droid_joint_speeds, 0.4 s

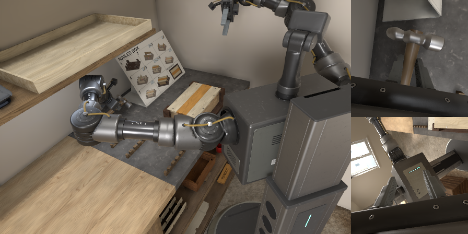R joints 123 7 -104 52 -3 106 4, 484 13 1213, -69 48 -54, 42 -33 -84, 54. L joints 117 75 -112 89 -58 13 -133, 579 541 887, 54 -26 -80, -77 -53 -36, 24. Torso joints 561. Base. Camera -491 479 1589, 77 -17 -62, -28 -96 -9

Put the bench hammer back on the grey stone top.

[0.00, 0.00, 0.00, 0.01, 0.00, 0.00, 0.00, 0.51, -0.34, -0.82, -0.23, -1.38, -0.20, 0.76, -0.11, 1.00, 0.000, 0.000, 0.000, 0.000]
